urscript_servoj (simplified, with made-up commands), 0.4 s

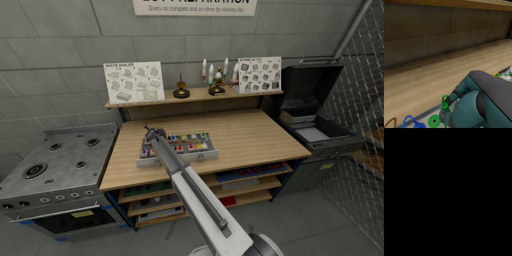R joints -19 84 253 -37 -47 103, 907 231 105, 47 35 -81, 58 -81 -1, 0, tips 15 41 122, 16 63 122, 7 33 72, -8 29 65, -17 30 58. Torso joints 692. Base. Camera 38 152 825, 77 -18 -61, -23 -97 0
servoj([-0.3383, 1.4705, 0.253, -0.6423, -0.8196, 1.7941])
rq_move(255)
set_thumb([0.015, 0.041, 0.122])
set_index([0.016, 0.063, 0.122])
set_middle([0.007, 0.033, 0.072])
set_ring([-0.008, 0.029, 0.065])
set_little([-0.017, 0.030, 0.058])
set_torso([0.692])
set_base([0.000, 0.000, 0.0000])

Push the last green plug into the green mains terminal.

servoj([-0.3250, 1.4254, 0.254, -0.6373, -0.6587, 1.9227])
rq_move(254)
set_thumb([0.016, 0.050, 0.119])
set_index([0.017, 0.054, 0.120])
set_middle([0.007, 0.032, 0.071])
set_ring([-0.008, 0.029, 0.064])
set_little([-0.016, 0.031, 0.059])
